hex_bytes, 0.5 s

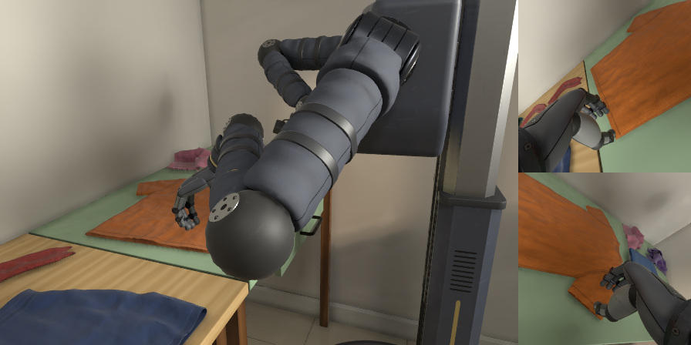R 30 337 961, 0 100 0, -75 0 66, 33, tips 15 23 124, 21 70 126, 4 72 125, -12 72 122, -27 75 109. L -128 337 714, 0 100 0, 94 0 -33, 34, tips 15 -23 124, 21 -70 125, 4 -72 125, -12 -72 122, -27 -74 109. Base. Camera 1201, -1 31 95, 100 4 0

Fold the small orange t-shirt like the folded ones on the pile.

7F78048C3800800800A667F577A81780085480B80081E80D8008008008008008008097FD8C1800800800A6C7F38858268007B48158007EF80C800800800800800800800800800
